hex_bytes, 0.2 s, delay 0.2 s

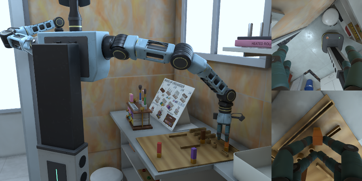R 433 490 1117, 0 100 0, -42 0 -91, 15, tips 18 -14 131, 19 17 131, -19 7 130, -19 -4 130. L -495 117 1587, 0 100 0, 93 0 -36, 112, tips 19 66 131, 19 -66 131, -19 -66 131, -19 66 131. Base. Camera 568, 0 21 98, 100 1 0

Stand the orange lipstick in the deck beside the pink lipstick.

7F87FF7A87F47FE7E9FFF800800800800800800800800800800800800800800800800800800000800800800800800800800800800800800800800800800
